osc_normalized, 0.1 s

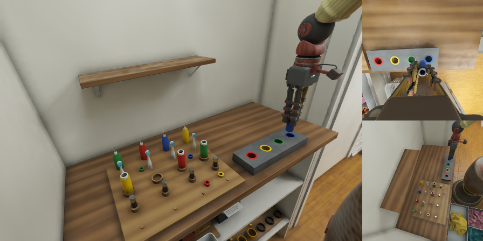R 398 -128 123, -1 1 -100, -19 -98 -1, 23. Base. Camera 220 510 432, 70 -54 -47, -64 -76 -7

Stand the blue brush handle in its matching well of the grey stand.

[0.000, -0.029, -0.029, 0.000, 0.000, 0.000, 1.00, 0.000, 0.000, 0.000]
